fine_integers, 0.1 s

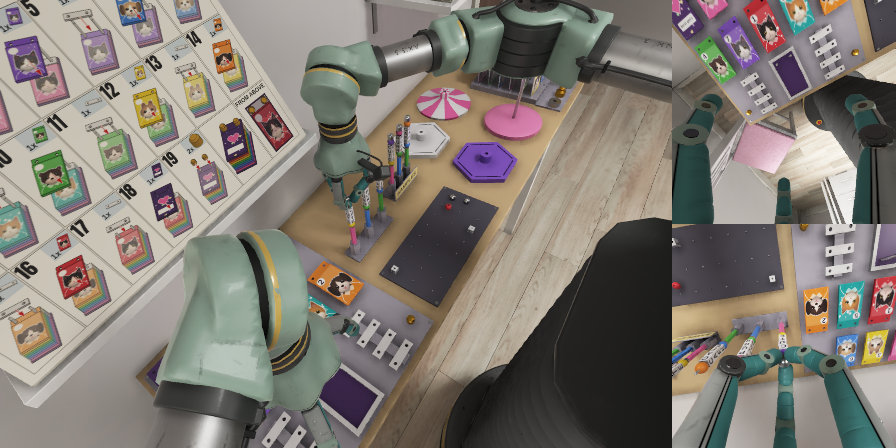R 596 -33 188, 0 4 -100, 62 78 3, 7, tips 0 -11 146, 11 3 146, -9 8 146. L 421 270 257, 0 0 -100, 0 -100 0, 142, tips 0 82 147, 71 -41 147, -71 -41 147. Camera 282 303 699, 45 -42 -79, -79 -59 -14
59623,-3258,18762,-10328,-29500,-635,702,0,-1116,14591,1074,307,14592,-930,789,14616,42054,27014,25689,31411,1,-29,14210,0,8201,14657,7110,-4103,14653,-7110,-4103,14653

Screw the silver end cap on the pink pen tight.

59657,-3227,18831,-12495,-28677,-630,0,0,-6,13995,-926,107,13592,370,-711,13616,42056,27039,25680,31419,5,-22,14210,0,8202,14656,7111,-4104,14652,-7110,-4104,14653
